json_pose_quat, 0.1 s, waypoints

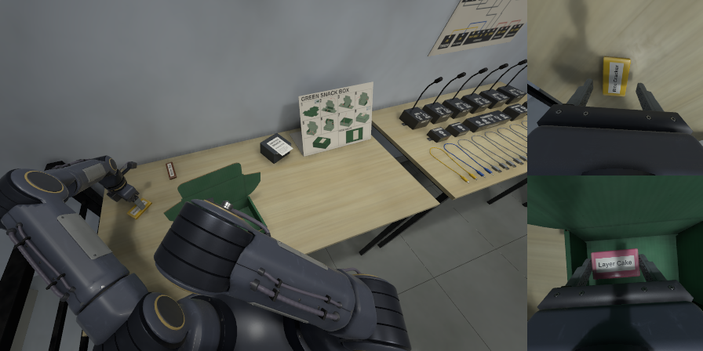R 382 138 72, 46 20 -87, 40 -91 0, 84. L 529 492 55, 0 0 -100, -53 -85 0, 80. Base. Head -5 52. Camera 48 -3 797, 61 -5 -79, -9 -100 0
{"right": {"position": [0.382, 0.138, 0.072], "rotation": [0.052, -0.945, -0.200, -0.252], "gripper": 0.084}, "left": {"position": [0.529, 0.492, 0.055], "rotation": [0.001, 0.961, -0.277, -0.001], "gripper": 0.080}, "base": [0.000, 0.000, 0.000], "head": [-0.086, 0.907]}

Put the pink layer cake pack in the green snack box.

{"right": {"position": [0.383, 0.138, 0.037], "rotation": [0.054, -0.946, -0.197, -0.254], "gripper": 0.077}, "left": {"position": [0.528, 0.492, 0.015], "rotation": [-0.001, 0.962, -0.272, 0.000], "gripper": 0.070}, "head": [-0.076, 0.912]}
